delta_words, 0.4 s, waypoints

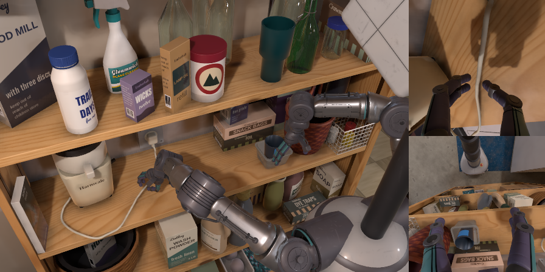R 245 743 751, 0 100 0, -92 0 -39, 83, tips 0 -50 96, 8 49 97, -8 49 97. L -175 889 766, -48 85 24, 76 53 -38, 15, tips 0 13 95, 8 -13 96, -8 -13 96. Camera 927, 0 67 75, 100 0 0

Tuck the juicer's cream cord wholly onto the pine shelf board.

R left 1 away 1 L left 4 down 11 away 2 tipaway 0 open 4t500503501i500499500m500499500
